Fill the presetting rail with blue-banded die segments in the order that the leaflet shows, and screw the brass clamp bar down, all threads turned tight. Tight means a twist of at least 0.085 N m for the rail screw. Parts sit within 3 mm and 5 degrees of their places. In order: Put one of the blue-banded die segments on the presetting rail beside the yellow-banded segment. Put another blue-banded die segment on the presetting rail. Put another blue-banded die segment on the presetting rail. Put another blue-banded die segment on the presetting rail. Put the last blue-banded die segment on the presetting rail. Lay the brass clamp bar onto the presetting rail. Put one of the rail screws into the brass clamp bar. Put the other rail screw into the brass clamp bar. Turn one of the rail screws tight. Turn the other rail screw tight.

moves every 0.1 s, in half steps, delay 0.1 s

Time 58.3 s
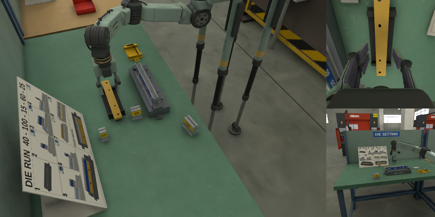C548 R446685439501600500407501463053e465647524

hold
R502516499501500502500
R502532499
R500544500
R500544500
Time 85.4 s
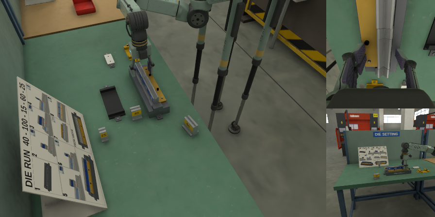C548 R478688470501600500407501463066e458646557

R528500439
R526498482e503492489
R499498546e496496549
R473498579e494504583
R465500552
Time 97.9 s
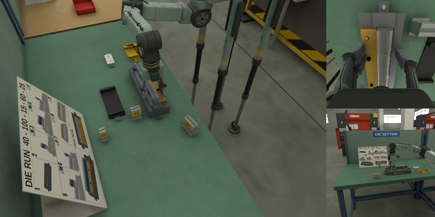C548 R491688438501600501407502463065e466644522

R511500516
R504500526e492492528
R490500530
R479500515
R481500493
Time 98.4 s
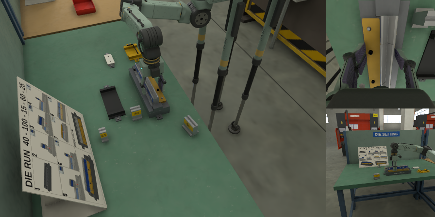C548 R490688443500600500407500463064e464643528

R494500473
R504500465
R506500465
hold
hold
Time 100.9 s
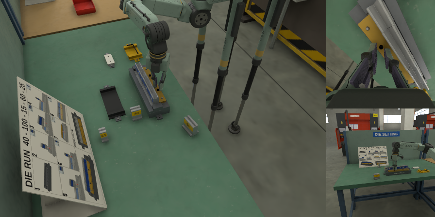C548 R497685446500600500403500523015e466637531

R498514501
R498514501502500499500
R500510500
R500506500
hold
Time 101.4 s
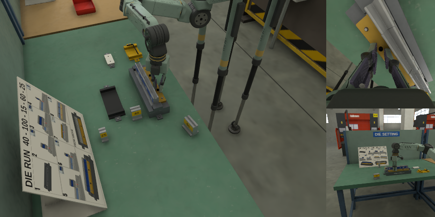C548 R496688446500600500403500523015e465638530

hold
R500500500500500500485
hold
hold
hold
hold
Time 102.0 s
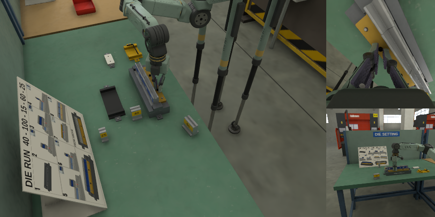C548 R496688447500600500403500523008e465638530

hold
R502500499500502500500
R502500499500514500500
R502500499500528500500e505486503
R501500498500536500500
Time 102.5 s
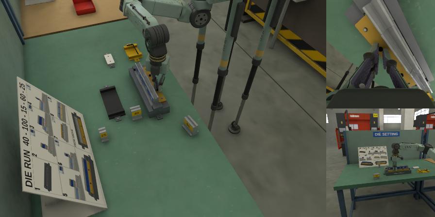C548 R496688447500600500404500527007e465638530

R501500498500536500500
R501500498498524501500
hold
hold
R502500499500518500500
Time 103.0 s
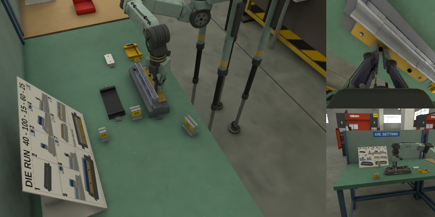C548 R497688446500600500413500549007e466635531

R501500498500532500500
R501500498500524500500e499506496
R500500500500510500500
hold
hold
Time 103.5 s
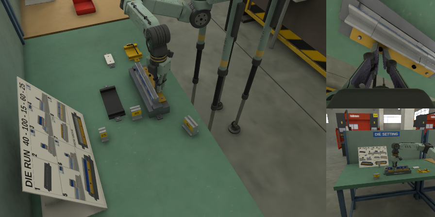C548 R497688446500600500422500562007e466636530

R500500500500500500510
R500500500500500500507
hold
hold
R500496500
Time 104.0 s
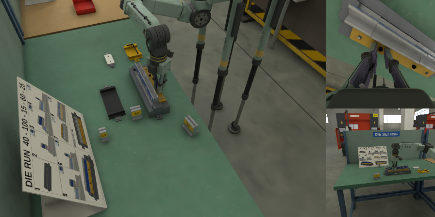C548 R497688446500600500422500562015e466636530

R500486500
R501476504500498500500
R504470513500494500500
R498472536500484500500
R485476561500470500500e486496556
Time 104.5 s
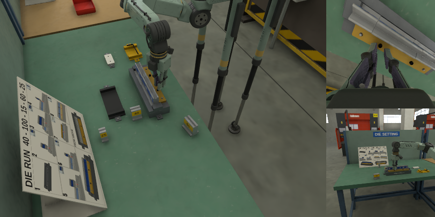C548 R497684447500600500420500560015e466634531

R474486574500462500500e480506573
R472498575502462499500e479516571
R473510564502466499500e483524561
R473516550502470499500e486526550
R479520533502480499500e489522534
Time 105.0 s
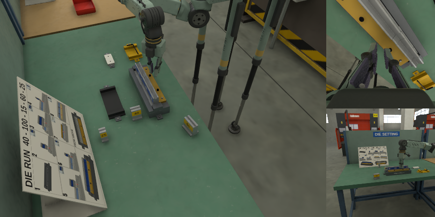C548 R491681465500600500406500533015e461637549

R486520517502490499500
R493516506502496499500
hold
R498502501
hold
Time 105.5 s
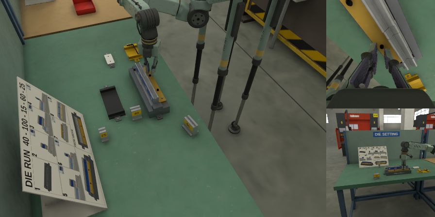C548 R488686470500600501403500523015e459641554

hold
R498508499498500501500
R495514497
R496514499
R498510501
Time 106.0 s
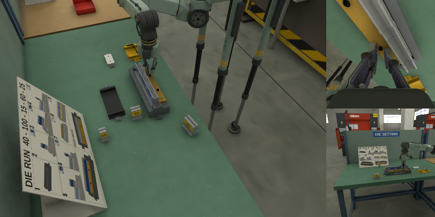C548 R487687470500600500403500523015e459642554

R500506500
hold
hold
R500500500500500500485
hold
hold
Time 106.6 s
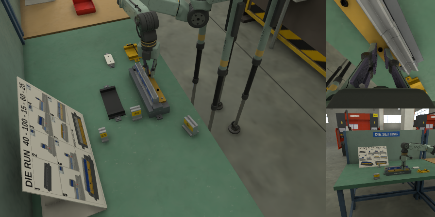C548 R487688470500600500403500523014e459643554

hold
hold
hold
R500500500500502500500
R500500500500516500500
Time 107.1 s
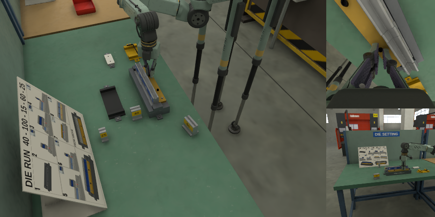C548 R487689470500600500403500523008e459643554

R500500500500530500500
R502500499500536500500e506482505
R502500499500534500500
R500500500500522500500
hold
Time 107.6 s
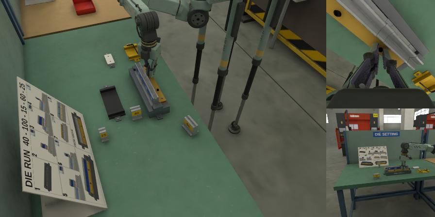C548 R487688469500600500411500546007e460640555

hold
R500500500500518500500
R502500499500532500500
R500500500500526500500
R500500500
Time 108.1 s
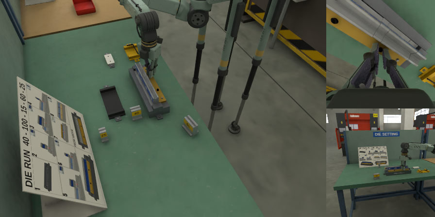C548 R487688469500600500419500558007e460639555

hold
hold
R500500500500500500510
R500500500500500500507
hold
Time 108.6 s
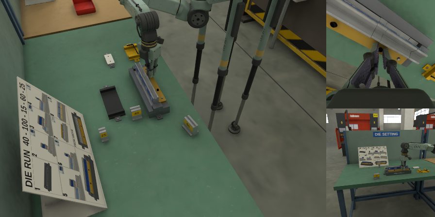C548 R487688469500600499421500562010e460638555

hold
R500496500
R500486500
R502474501499500502540
R508464506497500503540
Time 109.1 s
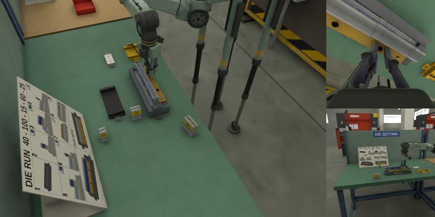C548 R487686469500600499421500562015e460638555

R514446511490500507540e511468524
R513424517479500515538e518458545
R514416519472500519500e519464557
R510426518472500519500e512484553
R504442513475500516500e502504535
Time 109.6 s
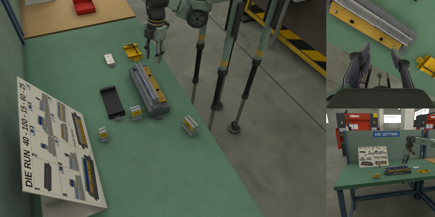C548 R491669473489598482421502562052e464630564

R503460510483500511500e495516518
R502478506490500507500e495514506
hold
hold
hold
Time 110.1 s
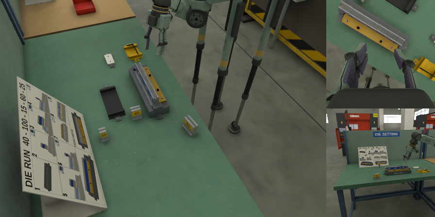C548 R491661475481594471421503562060e463632569

R500500500
hold
hold
hold
hold
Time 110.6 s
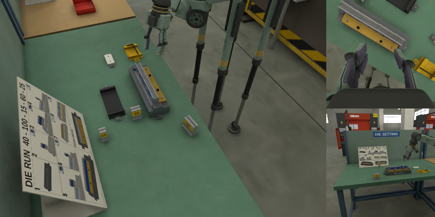C548 R491661475481594471421503561060e463632569

hold
hold
hold
hold
hold
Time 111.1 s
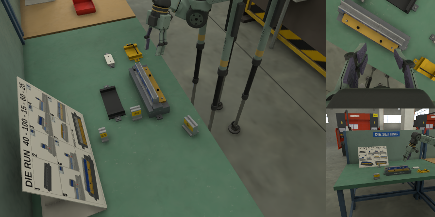C548 R491661475481594471421503561060e463632569

done
